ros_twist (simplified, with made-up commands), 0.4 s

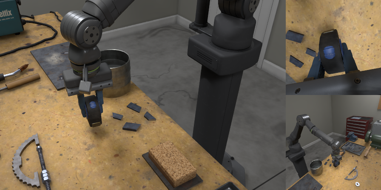R 154 -641 72, 0 0 -100, -16 -99 0, 32. Camera 744 -847 561, -69 42 -59, 52 85 0

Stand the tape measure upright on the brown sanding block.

twist: {linear: {x: 0.185, y: 0.084, z: 0.081}, angular: {x: -0.01, y: 0.00, z: 0.10}}
gripper: {position: 0.000}
